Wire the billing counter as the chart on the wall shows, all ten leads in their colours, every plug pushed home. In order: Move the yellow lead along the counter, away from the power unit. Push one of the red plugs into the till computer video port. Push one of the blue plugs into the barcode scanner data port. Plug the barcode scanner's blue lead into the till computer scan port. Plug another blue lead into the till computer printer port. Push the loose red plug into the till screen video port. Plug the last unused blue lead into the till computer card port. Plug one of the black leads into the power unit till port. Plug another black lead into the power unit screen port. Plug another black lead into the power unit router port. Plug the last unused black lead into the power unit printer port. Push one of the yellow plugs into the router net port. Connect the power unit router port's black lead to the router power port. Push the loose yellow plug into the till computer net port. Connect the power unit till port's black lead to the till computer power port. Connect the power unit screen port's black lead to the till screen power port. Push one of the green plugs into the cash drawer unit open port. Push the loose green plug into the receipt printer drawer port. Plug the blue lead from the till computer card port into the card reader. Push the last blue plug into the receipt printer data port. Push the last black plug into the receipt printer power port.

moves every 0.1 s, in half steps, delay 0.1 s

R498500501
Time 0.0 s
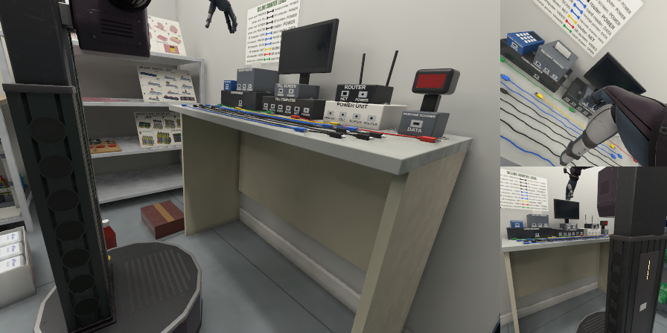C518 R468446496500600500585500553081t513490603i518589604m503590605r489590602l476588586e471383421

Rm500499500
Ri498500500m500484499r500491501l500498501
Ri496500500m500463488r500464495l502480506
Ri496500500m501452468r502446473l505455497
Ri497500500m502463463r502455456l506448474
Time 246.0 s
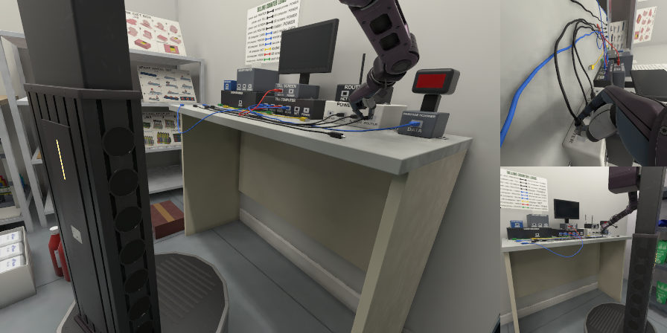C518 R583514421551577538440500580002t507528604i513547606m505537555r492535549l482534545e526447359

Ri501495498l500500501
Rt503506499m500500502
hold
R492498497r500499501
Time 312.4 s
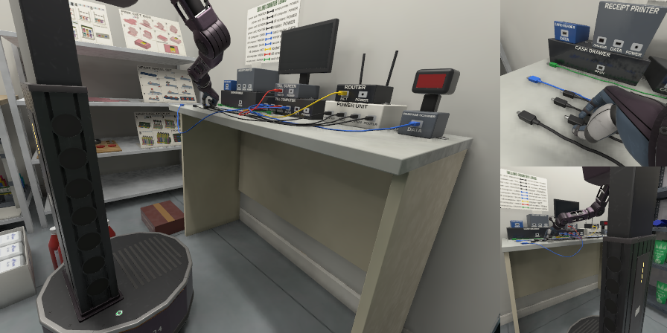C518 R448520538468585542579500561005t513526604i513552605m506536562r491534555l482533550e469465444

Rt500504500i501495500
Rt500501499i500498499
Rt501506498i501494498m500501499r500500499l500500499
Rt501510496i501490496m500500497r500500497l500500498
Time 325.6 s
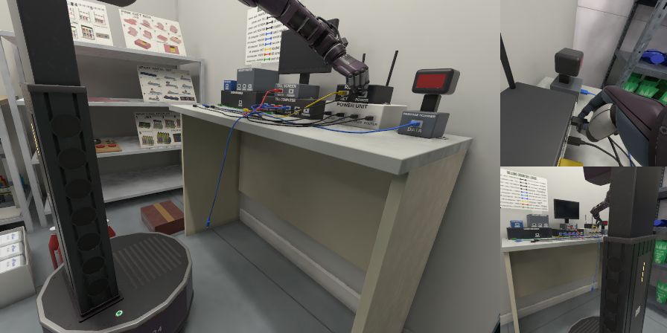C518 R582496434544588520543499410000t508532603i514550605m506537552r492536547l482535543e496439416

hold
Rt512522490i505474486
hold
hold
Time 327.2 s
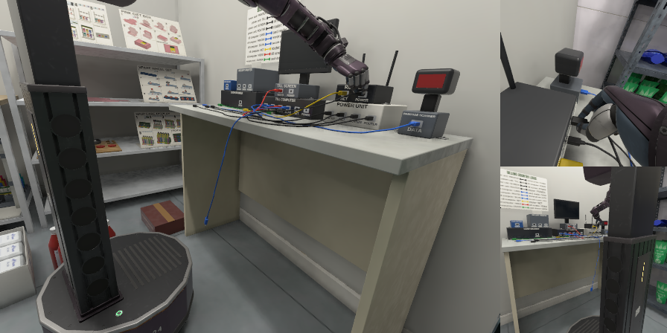C518 R582496434544588520543499410000t508532603i513550605m506537552r492536547l482535543e496439416

hold
hold
hold
hold
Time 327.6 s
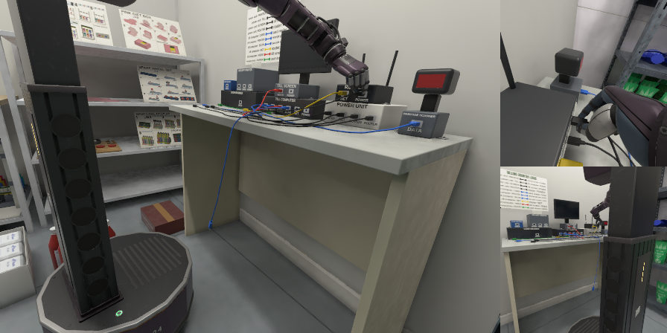C518 R582496434544588520543499410000t509532603i513550605m506537552r492536547l482535543e496439416

hold
hold
hold
hold
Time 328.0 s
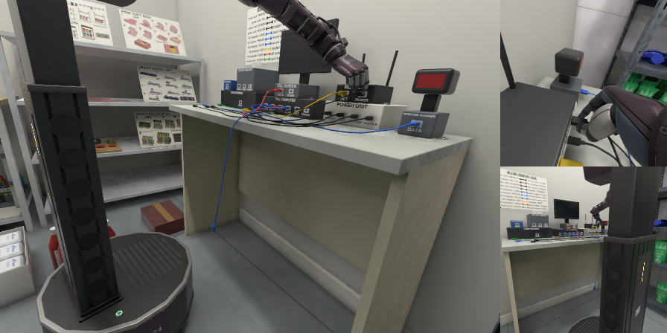C518 R582496434544588520543499410000t509532603i513550605m506537552r492536547l482535543e496439416

hold
hold
hold
hold
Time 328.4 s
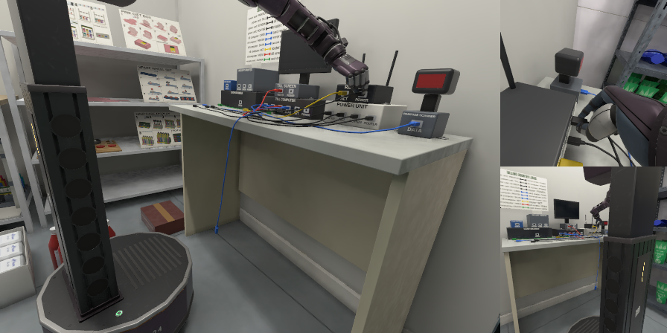C518 R582496434544588520543499410000t509532603i513550605m506537552r492536547l482535543e496439416

hold
hold
Rt514522490
hold
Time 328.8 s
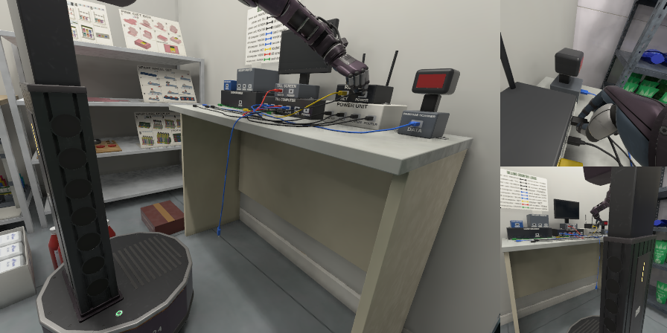C518 R582496434544588520543499410000t509532603i513550605m506537552r492536547l482535543e496439416

hold
hold
hold
hold
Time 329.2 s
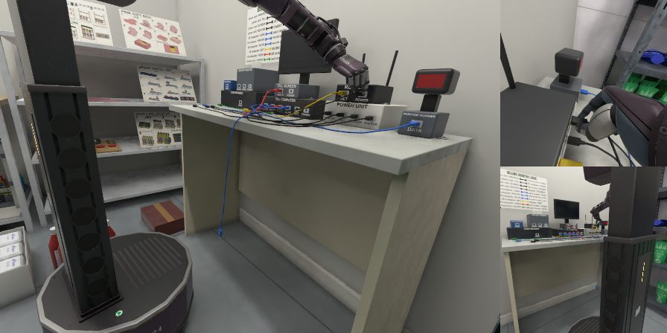C518 R582497434544588520543499410000t509532603i513550605m506537552r492536547l482535543e496439416

hold
hold
hold
hold
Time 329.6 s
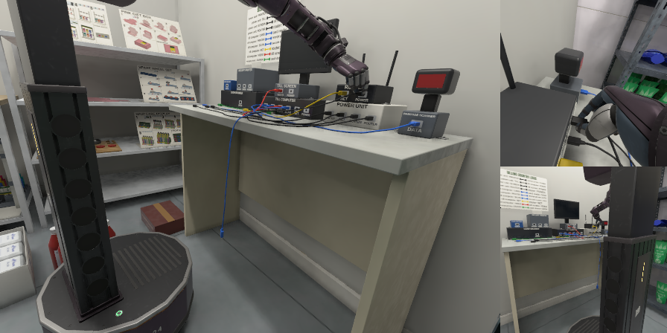C518 R582497434544588520543499410000t509532603i513550605m506537552r492536547l482535543e496439416

hold
hold
hold
hold
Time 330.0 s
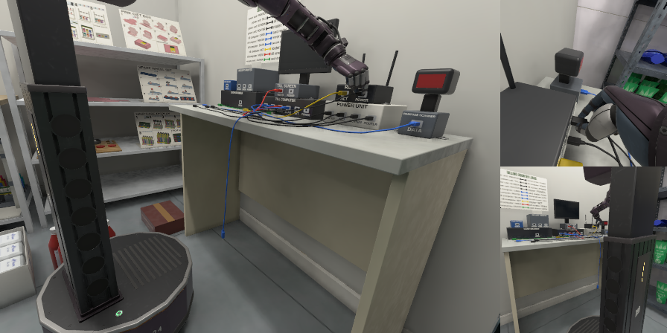C518 R582497434544588520543499410000t509532603i513550605m506537552r492536547l482535543e496439416

hold
hold
hold
hold
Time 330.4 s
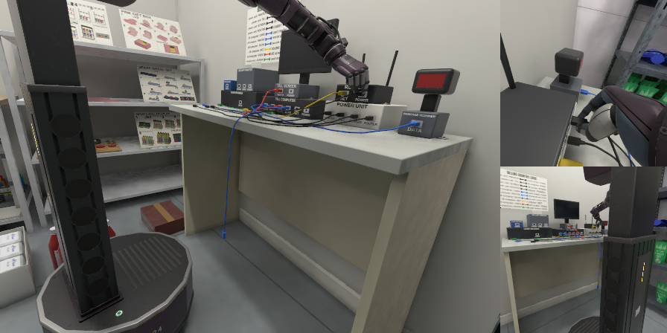C518 R582497434544588520543499410000t509532603i513550605m506537552r492536547l482535543e496439416

hold
hold
hold
hold
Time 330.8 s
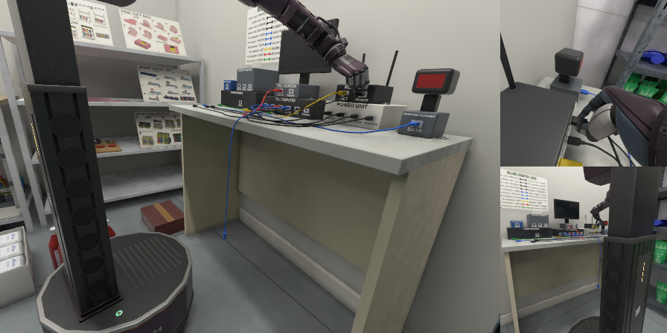C518 R582497434544588520543499410000t509532603i513550605m506537552r492536547l482535543e496439416

hold
hold
hold
hold
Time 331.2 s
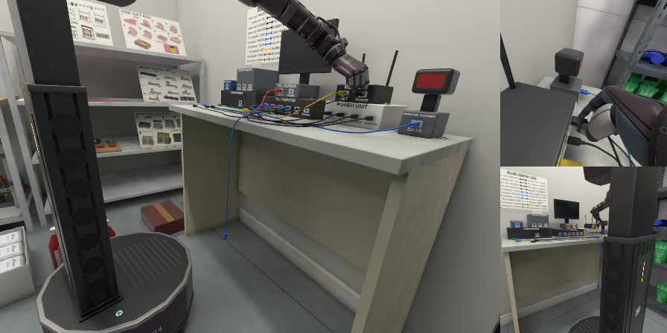C518 R582497434544588520543499410000t509532603i513550605m506537552r492536547l482535543e496439416

hold
hold
hold
hold
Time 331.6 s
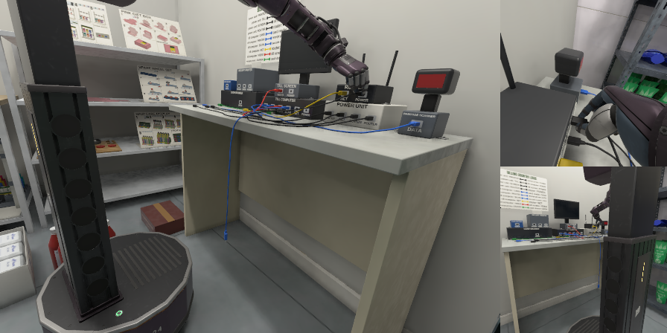C518 R582497434544588520543499410000t509532603i513550605m506537552r492536547l482535543e496439416

Rt515522490
hold
hold
hold
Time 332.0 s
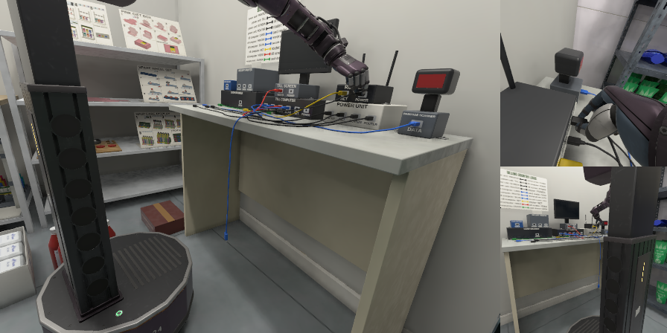C518 R582497434544588520543499410000t510531603i513549605m506537552r492536547l482535543e496439416

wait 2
Rt511519492i504478490
Rt505508498i501490497
Rt500499500i500501500
Rt500497500i500503500
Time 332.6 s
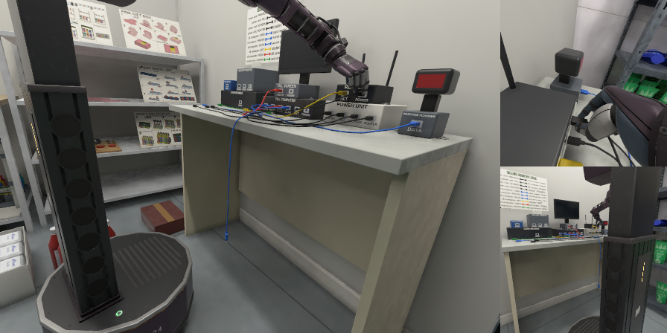C518 R582496434544587520544499410000t510531603i513550606m506537552r492536547l482535543e496439416

Rt500495500i500504500
Rt501491500i500506499m500499504r500500502l500499503
Rt502491501i500506499m500499505r500499503
Rt504491501m499500506r500498506l500498505
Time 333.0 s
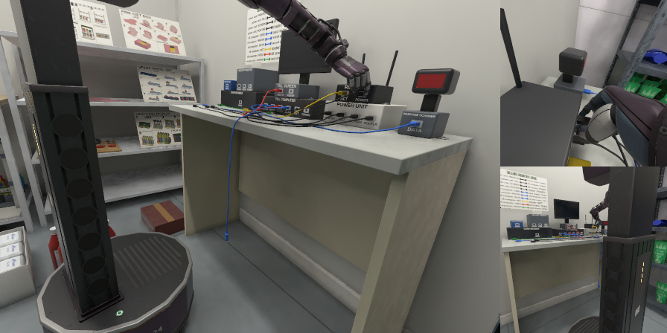C518 R583497436544587521544499410006t510528603i513555606m506537553r492536547l482535543e496439417

Rt504493501i500501500m499500505
R496498497501496497500t504494501m500500505r500500503l500500502
R490496493503490496500t504494502m500499503r500500503l501500501
R483490483503480496500t505495502m500500502r500500502l501500501
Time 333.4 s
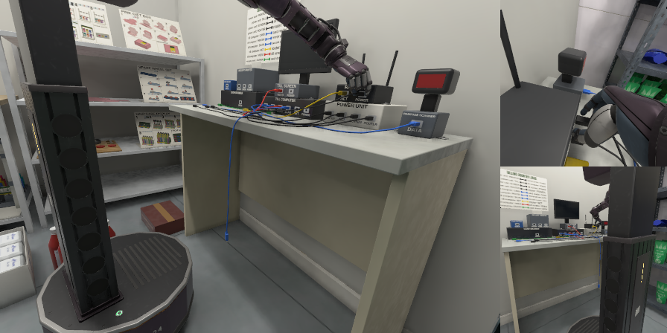C518 R583497435544587521545499411014t511521603i513559605m505536560r492534553l482533548e496439416

R473484475505474496500t503499501i500499500e494480406
R458476471503474496500t499503499r500500501l500500502
R439470473502480499500t498504499
R419466483499482503500l500500501
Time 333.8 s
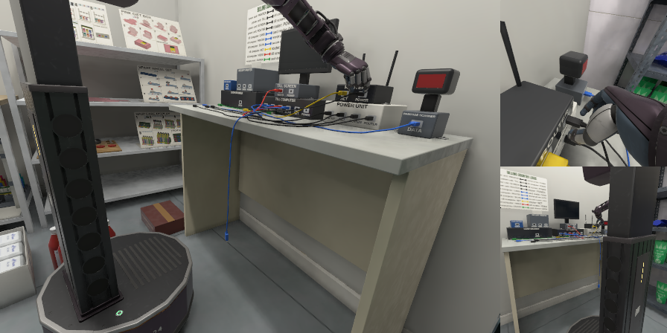C518 R577494431543585530559500419017t514518605i513558605m505536562r492534555l482533550e493434394

R404468492497482504500m500500501
R412476497497484504500t499501500
R433484498498488505500
R462492500
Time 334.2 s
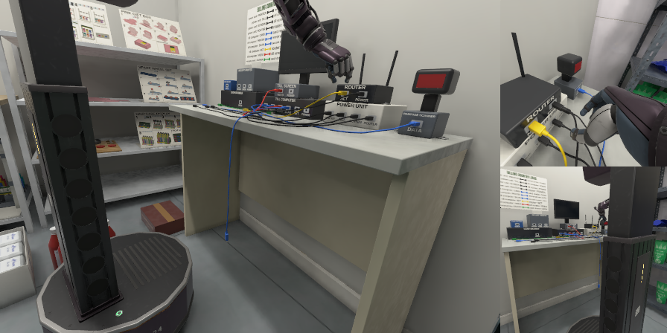C518 R562489429539586533566499425015t513520604i513558605m505536562r492534555l482533550e490427383

hold
hold
R498498501500500500500
hold
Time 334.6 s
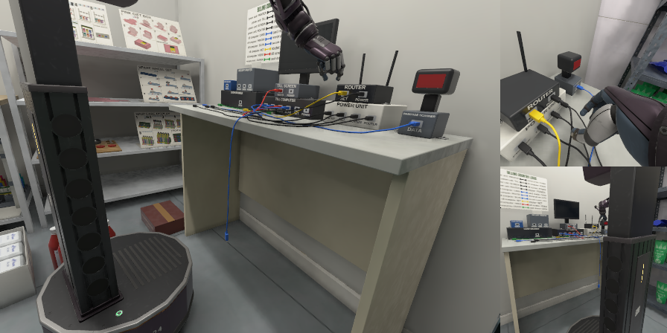C518 R557488429536587534568500427014t512520604i513558605m505536562r492534555l482533550e490424380

R497498499
B498499503
B492497516
B482494534
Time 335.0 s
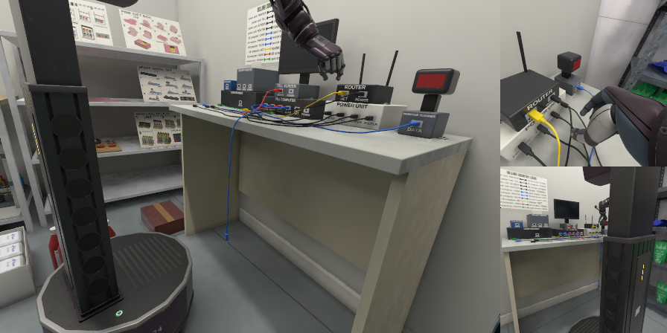C518 R557488429536587534569500427014t512521604i513558605m505536562r492534555l482533550e490424380

B474492548
B472491552
B476492546
B484495531
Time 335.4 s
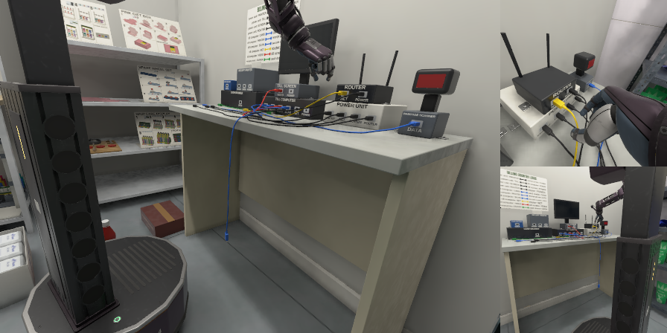C518 R552488441531587538577500436014t512521604i513558605m505536562r492534555l482533550e492424384

hold
hold
hold
hold
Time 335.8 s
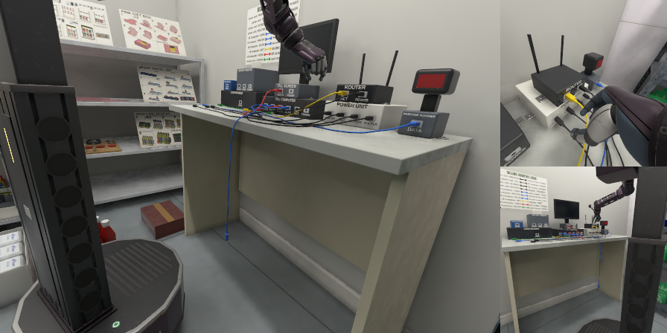C518 R550488447529587540580500441014t512521604i513558605m505536562r492534555l482533550e492424387

hold
hold
hold
hold
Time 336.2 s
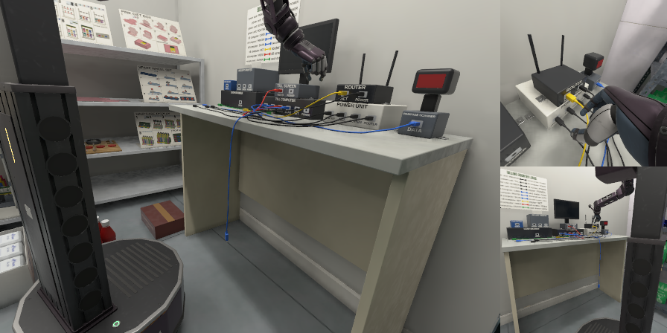C518 R550488447529587540580500441014t512521604i513558605m505536562r492534555l482533550e492424387

hold
hold
R495498504
R483500521500494500500
R469500543500486500500
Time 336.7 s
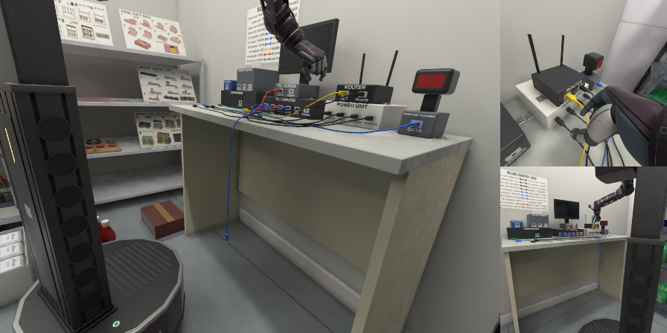C518 R550488447529587540581500441014t512521604i513558605m505536562r492534555l482533550e492424387

R452500567502476499500
R440502585502470499500
R432502596502468499500
R431504598502468499500
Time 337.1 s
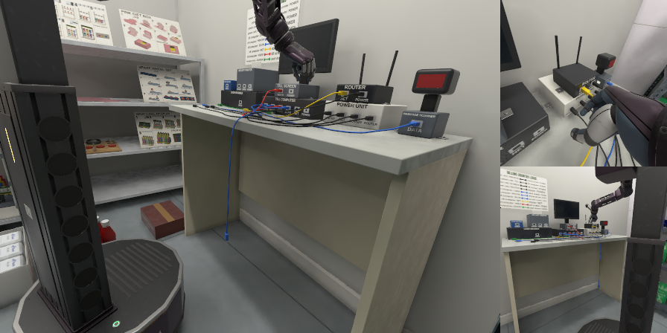C518 R542488458524587544588500452014t512521604i513558605m505536562r492534555l482533550e492427389

R431504598502468499500
R431502598502466499500e501530546
R431502598500466500500
R431502598502466499500
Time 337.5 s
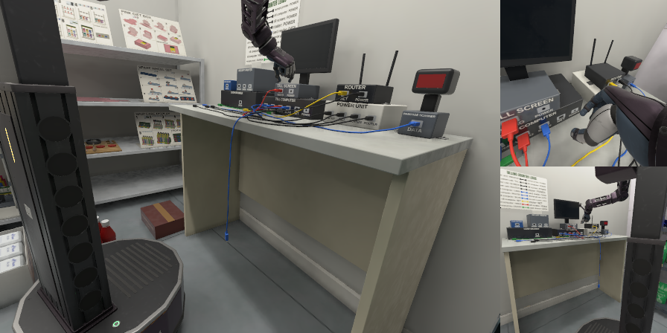C518 R526489480512586549597500475014t512521604i513558605m505536562r492534555l482533550e492436400

R431502598503466501500
R432502596503466501500
R432502596502466499500e491524562
R433510593502468499500e489522562
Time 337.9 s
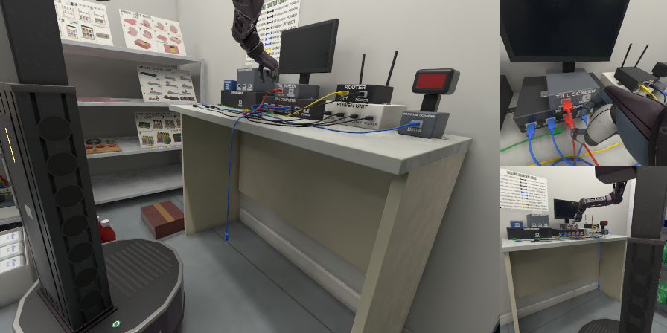C518 R513490499500586552600501498014t512521604i513558605m505536562r492534555l482533550e491442411

R442534580502468499500
R454562563502468499500
R465588547502466499500
R473600537502468499500
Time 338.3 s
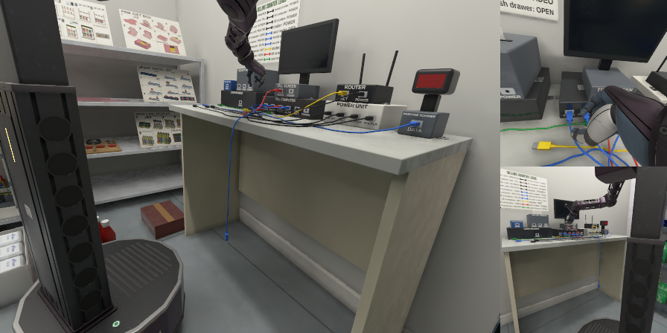C518 R502498514490585551598500520014t512521604i513558605m505536562r492534555l482533550e487448421

R480590527500474500500
R484568518500480500500
R489538510
hold
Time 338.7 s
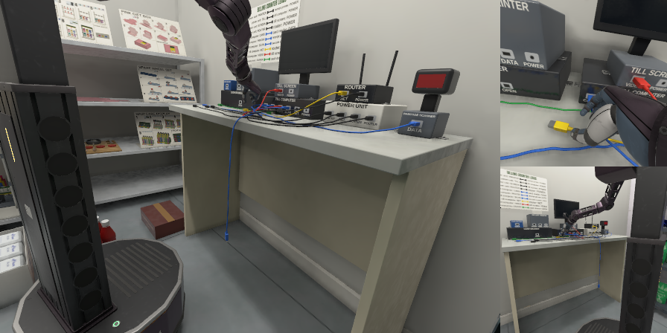C518 R498513519481585549594500535014t512521604i513558605m505536562r492534555l482533550e483453426

R497502499
R499500498500500500500
hold
hold
hold
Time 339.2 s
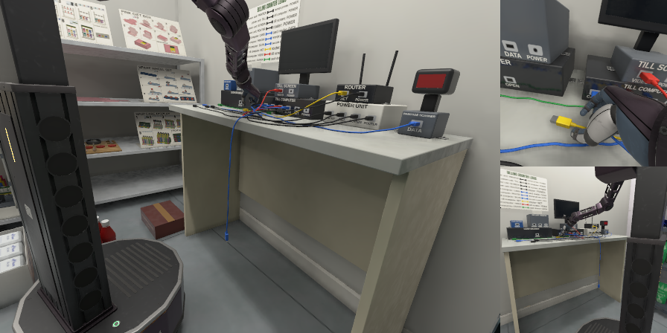C518 R498515520480585549593500537014t512521604i513558605m505536562r492534555l482533550e482454426

R495502509502504499500e498500510
R491508519502508499500
R489518527500510500500
R488524530500510500500
R490524520500508500500
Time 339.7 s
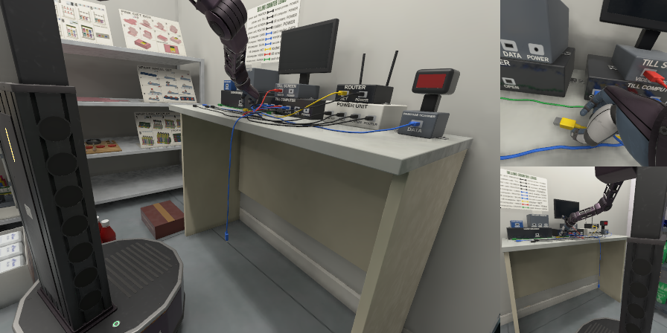C518 R497517523483585550595500532014t512521604i513558605m505536562r492534555l482533550e479456432

R492518511
R495510504
Rr499500500
hold
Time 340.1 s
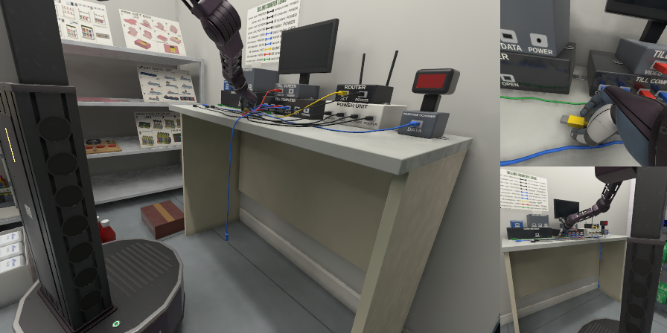C518 R496520525484585551595500530014t512521604i513558605m505536562r492534555l482533550e476457434

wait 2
Rt500505500i500496500
hold
Rr501500500
Rt500504500i500496500
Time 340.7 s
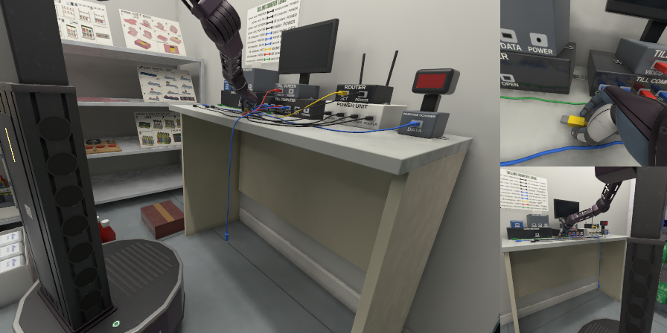C518 R496520526484585551595500530010t512524604i513556605m505536562r491534555l482533550e476457434

Rt500504500i500496500
Rt500504500i500496500
Rt500501500
Rt501506498i501494498m500500499
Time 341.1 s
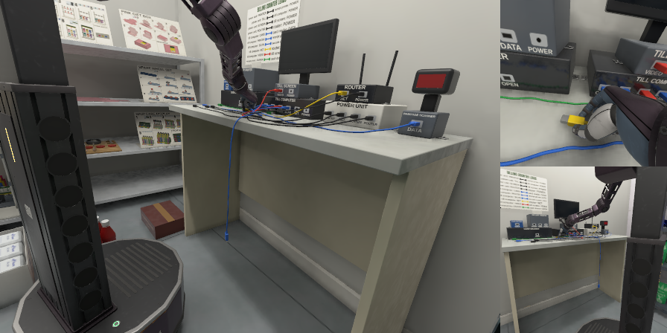C518 R496520525484585551595500530005t513527605i513553606m505536563r492534555l482533550e476457434

Rt501512496i502488496m500500498r500500498l500500498
Rt502516494i503484494m500500497l501500498
Ri502485495m500500497r500500497e494508496
Rt501515495m500500497l501500498e483522492
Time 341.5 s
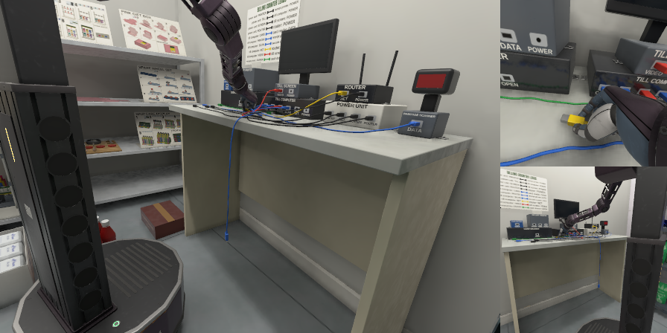C518 R496520526484585551595500530003t513528604i514551605m505536560r492534554l482533548e476457434

Rm500500497r500500498e471532489
Rr500500498l500500498e463536491
Rm500500497r500500498l500500498e459536493
Re456536496
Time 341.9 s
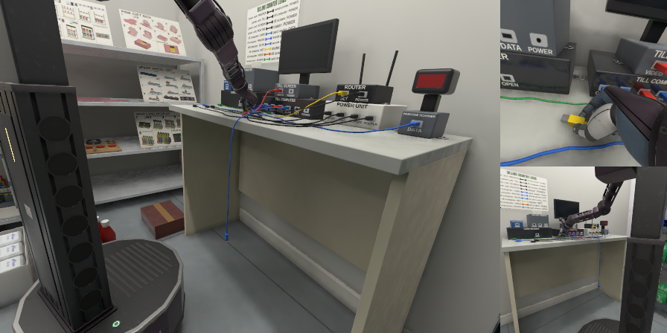C518 R496520526484585550595500530003t513528604i513551605m505536557r492534551l483533546e470464432

Rm500500497r499500498l500500498e455534499
Re453530502
Rm500501498r500500498l500501498e451528508
R497496499e457522507
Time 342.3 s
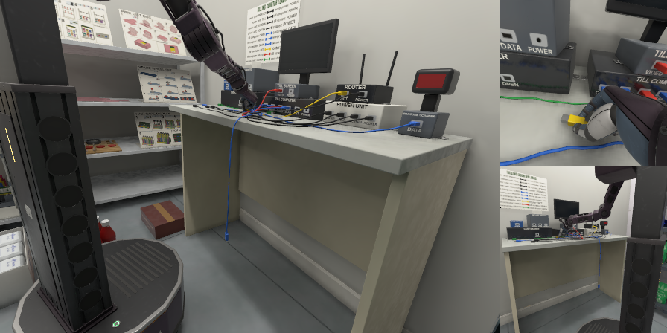C518 R496520526484585551595500530003t513528604i513551605m505536554r492534549l482533544e463469432

R497490499
R497476495502504499500m500501499r500501499l500501499
R502458486502510499500
R504446471501520497500
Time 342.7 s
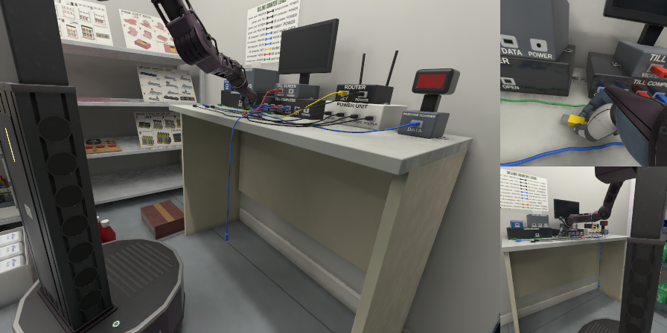C518 R496516524485584552596500527003t513528604i513551605m505538553r492534548l482534543e458472431

R506440457501530497500
R507438448503536496500r499501499
R509434443504540498500
R512438441504540498500
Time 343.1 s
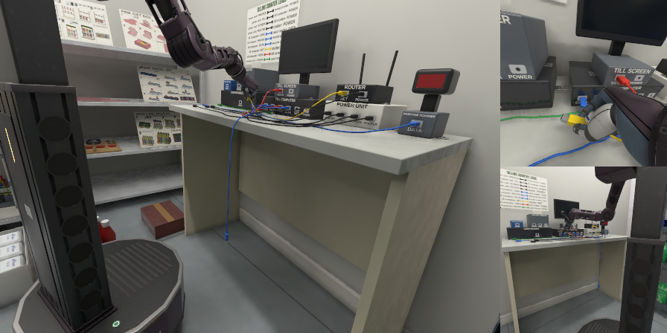C518 R498506516497584554600498509003t513529604i513551605m506538553r492535547l482535543e455475427

R517446441504540498500
R525460440501540497500
R537476438502542499500e479508499
R548490438500542500500e478508506
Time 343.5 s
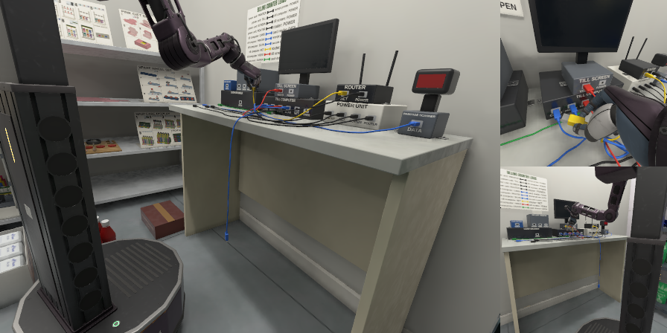C518 R503496504512583554598497482003t513529604i513551605m506538552r491535547l482535543e451477423

R553498438500540500500
R554500437500540500500
R554500437503540501500e493502510
R554500437503542501500e497500512
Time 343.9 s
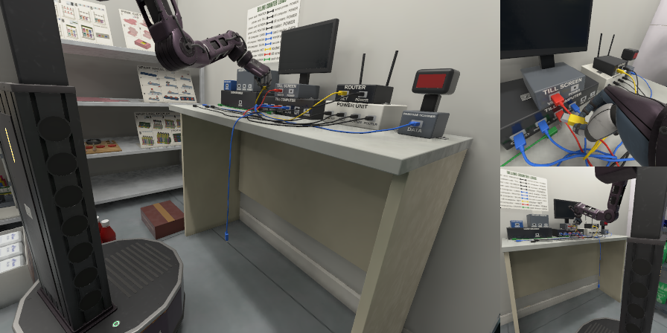C518 R515495492526583550590498456003t513529604i513551605m506538552r491535547l482535543e448478423

R553500438500540500500
R555498439500540500500
R556500441500540500500e510492522
R548510451501542502500e505490535
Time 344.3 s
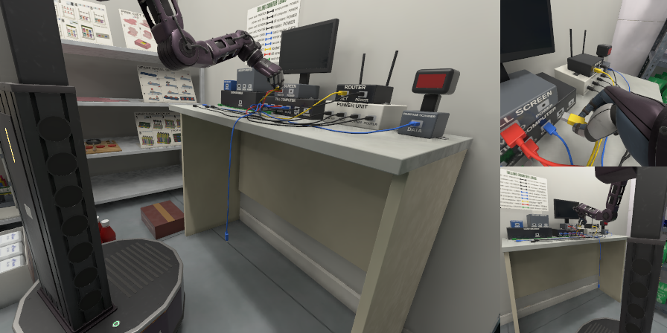C518 R528496478539582541573500431003t513528604i513551605m506538552r491535547l482535543e449477427

R532528474499540503500e502488547
R519548498497540504500e501484564
R510562517497538504500e499476578
R507564530497532504500e510468577
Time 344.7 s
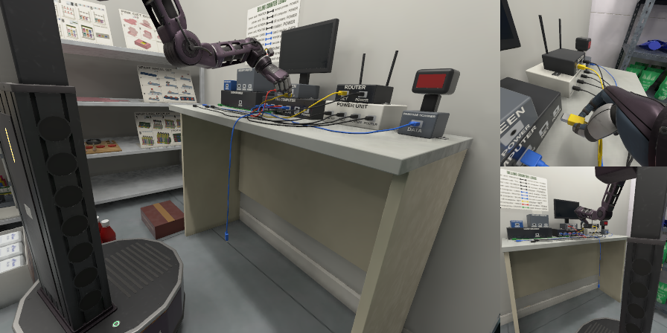C518 R533504475547584529551501414003t513529604i513551605m506538552r491535547l482535543e449474438

R513554532496522502500
R516538525498512501500
R517520517
R511510510
